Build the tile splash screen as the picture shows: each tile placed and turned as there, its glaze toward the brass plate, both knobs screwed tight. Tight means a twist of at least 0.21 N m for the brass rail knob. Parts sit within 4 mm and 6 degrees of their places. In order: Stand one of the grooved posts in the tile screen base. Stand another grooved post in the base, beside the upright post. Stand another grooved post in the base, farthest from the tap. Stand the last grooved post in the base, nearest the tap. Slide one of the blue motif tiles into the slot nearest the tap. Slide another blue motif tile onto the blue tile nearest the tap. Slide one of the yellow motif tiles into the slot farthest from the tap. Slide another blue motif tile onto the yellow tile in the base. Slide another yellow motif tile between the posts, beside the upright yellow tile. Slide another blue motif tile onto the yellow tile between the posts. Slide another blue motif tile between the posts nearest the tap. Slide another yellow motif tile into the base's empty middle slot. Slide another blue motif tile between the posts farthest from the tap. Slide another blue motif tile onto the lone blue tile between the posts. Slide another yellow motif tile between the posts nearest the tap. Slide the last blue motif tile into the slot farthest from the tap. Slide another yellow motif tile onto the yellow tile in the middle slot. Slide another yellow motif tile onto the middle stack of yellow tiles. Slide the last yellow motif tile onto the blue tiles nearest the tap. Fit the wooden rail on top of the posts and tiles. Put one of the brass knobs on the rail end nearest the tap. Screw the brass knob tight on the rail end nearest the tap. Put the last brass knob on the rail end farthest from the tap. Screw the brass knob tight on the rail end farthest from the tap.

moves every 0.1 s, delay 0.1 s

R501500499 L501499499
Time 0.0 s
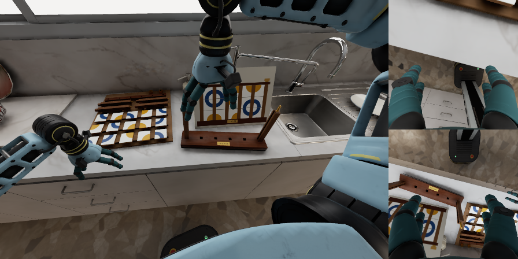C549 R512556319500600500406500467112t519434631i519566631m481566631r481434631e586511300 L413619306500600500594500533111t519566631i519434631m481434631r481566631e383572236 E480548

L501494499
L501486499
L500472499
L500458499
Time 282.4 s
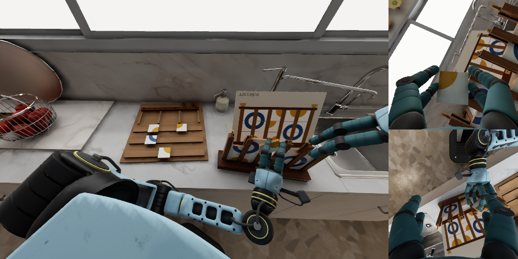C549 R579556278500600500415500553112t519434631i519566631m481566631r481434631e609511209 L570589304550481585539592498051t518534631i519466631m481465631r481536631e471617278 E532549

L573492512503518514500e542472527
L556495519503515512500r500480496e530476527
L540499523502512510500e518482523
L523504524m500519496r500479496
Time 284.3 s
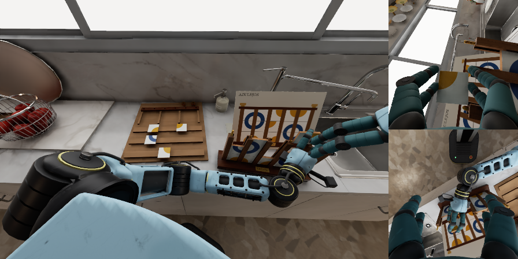C549 R579556278500600500415500553112t519434631i519566631m481566631r481434631e609511209 L602591313572489568518598497051t518534631i519466631m481465631r481535631e487607289 E532549

L497505500500500501500
L498506500
L499506500501500503500m500524495
L499507499501500504500r500473494
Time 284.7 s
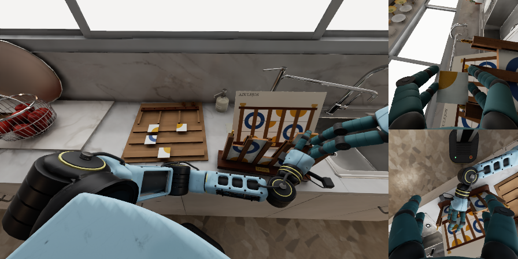C549 R579556278500600500415500553112t519434631i519566631m481566631r481434631e609511209 L601592314573489568517599497051t518534631i519466631m481465631r481535631e486607289 E532549

L500506499501500505500
L500506499501500506500m500525494
L500506499501500505500r500472493
L500506499501500504500
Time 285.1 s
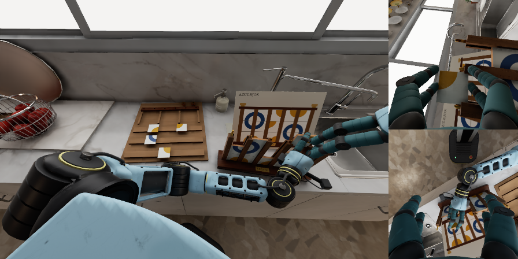C549 R579556278500600500415500553112t519434631i519566631m481566631r481434631e609511209 L602595313573492568512599498051t518534631i519466631m481465631r481535631e486607289 E532549

L500507499500500503500
L499506499500500503500m500526494
Lr500471493
hold
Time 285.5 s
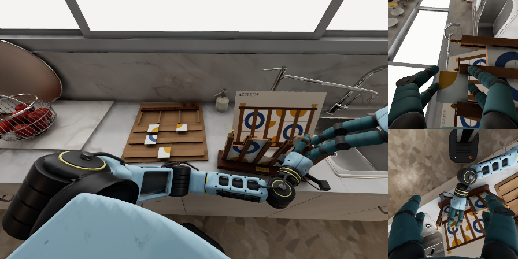C549 R579556278500600500415500553112t519434631i519566631m481566631r481434631e609511209 L602597313573495568508600499051t518534631i519466631m481465631r481535631e487607289 E532549

L499500500
Lm500527493
Lr500470492
hold
L498500500t500508500i500492500m500520496r500478495
L498503499m500518496r500479496
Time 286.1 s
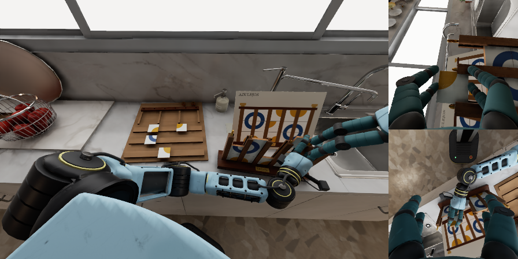C549 R579556278500600500415500553112t519434631i519566631m481566631r481434631e609511209 L602598313573496568507600499051t518534631i519466631m481465631r481535631e487607289 E532549

L498507499m500517497r500480496
L498510499m500516497r500481496
L498510499m500515497r500482497
L498507496m500514498r500483497
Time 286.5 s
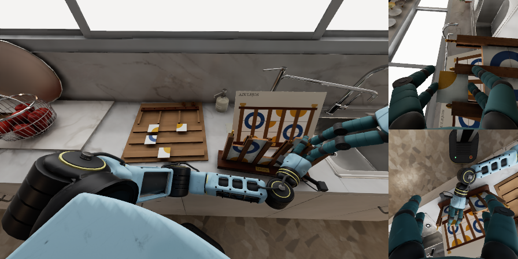C549 R579556278500600500415500553112t519434631i519566631m481566631r481434631e609511209 L602600313573496568507600499066t518541631i519459631m481464631r481535631e486608288 E532549

L497504494m500514498r500485497
L497502492m500513498r500486498
L497502491m500511498r500487498
L497503489m500510499r500488498
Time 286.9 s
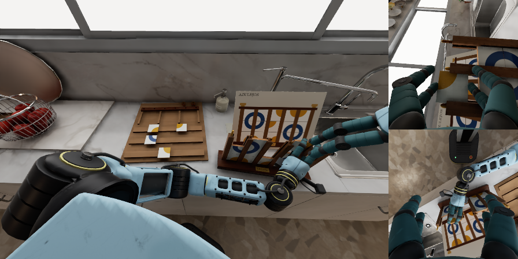C549 R579556278500600500415500553112t519434631i519566631m481566631r481434631e609511208 L602602312573496568507600499066t518541631i519459631m481464631r481535631e486608288 E532549

L496503486m500510499r500490498
L495500480m500509499r500491499
L495497480m500501500r500498500e500501496
L496496485m500490501r500511501
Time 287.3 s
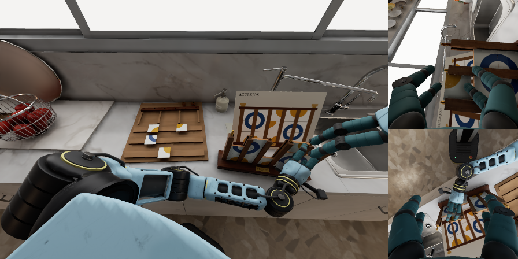C549 R579556278500600500415500553112t519434631i519566631m481566631r481434631e609511208 L601603308573496568507600499066t518541631i519459631m481471630r481527630e486609286 E532549

Lm500488501r500514501
hold
Lm500495500r500507500
hold
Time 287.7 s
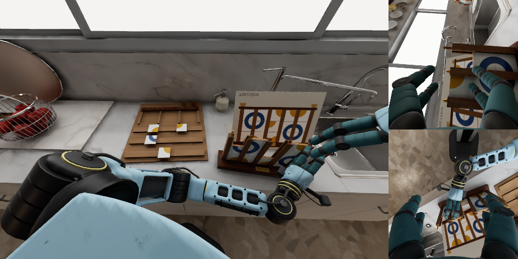C549 R579556278500600500415500553112t519434631i519566631m481566631r481434631e609511209 L601602305573496568507600499066t518541631i519459631m481462631r481537631e486609285 E532549

hold
Lm500499500
hold
L497500500
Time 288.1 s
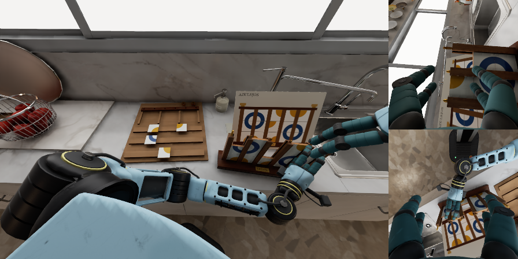C549 R579556278500600500415500553112t519434631i519566631m481566631r481434631e609511209 L601602305573496568507600499066t518541631i519459631m481459631r481541631e486609285 E532549

hold
hold
L498499500
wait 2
L485499500499499500500
L471499500497497499500
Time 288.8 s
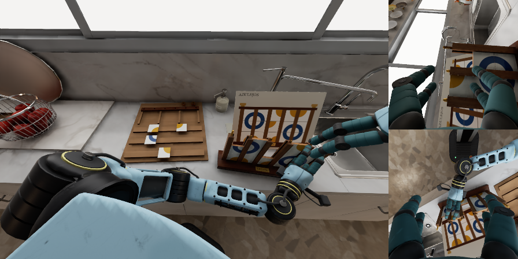C549 R579556278500600500415500553112t519434631i519566631m481566631r481434631e609511209 L600602305573496568507600499066t518541631i519459631m481459631r481541631e486609285 E532549

L452499499496494500500
L439498499495491500500
L425498500494489501500
L416499503492486501500e445515496
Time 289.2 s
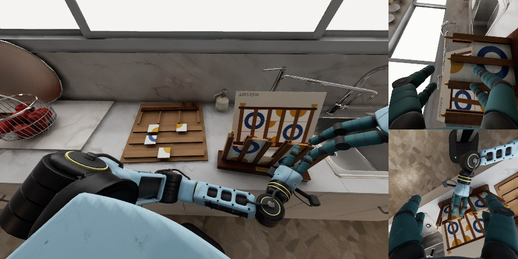C549 R579556278500600500415500553112t519434631i519566631m481566631r481434631e609511209 L589602305570499571506600496066t518541631i519459631m481459631r481541631e477613285 E532549

L410500508491484500500
L408501512490481499500
L408503518489478497500
L409504524488476495500e447501490
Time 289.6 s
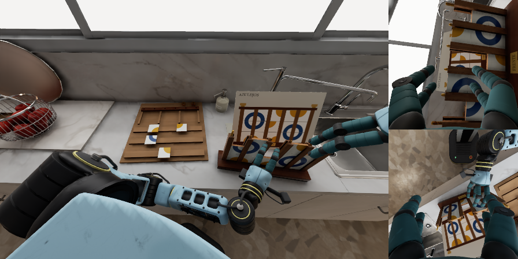C549 R579556278500600500415500553112t519434631i519566631m481566631r481434631e609511209 L562603307559507580507599487066t518541631i519459631m481459631r481541631e459618284 E532549

L411507530487473492500e451498492
L414509535486471490500e455495493
L417511541486469487500e460494493
L420513546486468485500e465493493
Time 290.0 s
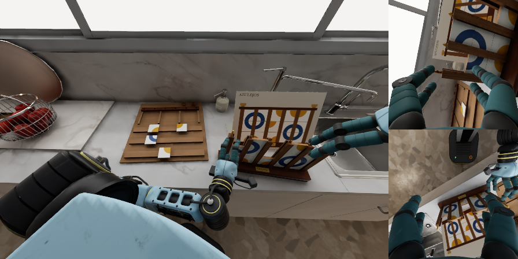C549 R579556278500600500415500553112t519434631i519566631m481566631r481434631e610511209 L535605316538516591518595476066t518541631i519459631m481459631r481541631e442618282 E532549

L423514551485466482500e471493493
L425516554485465479500e476493494
L427517556484464476500e481494494
L428519558484464474500
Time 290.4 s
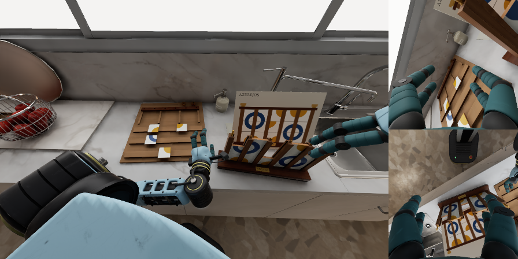C549 R579556278500600500415500553112t519434631i519566631m481566631r481434631e610511209 L510609332510528596544585471066t518542631i519459631m481459631r481541631e431615280 E532549

L428519558483465471500
L427520556482466468500
L423520551482468466500e490498485
L419521544482471464500e489498482
